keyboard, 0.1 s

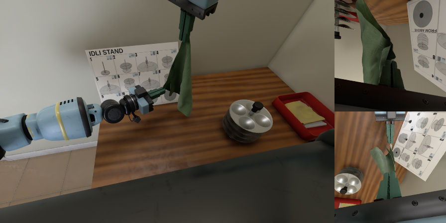R 48 169 389, -4 98 19, -71 -16 69, 2. L -23 385 392, 81 10 58, -58 -1 82, 2. Base. Camera 567, 0 80 60, 100 0 0

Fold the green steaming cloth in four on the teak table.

R> z2 L> x2
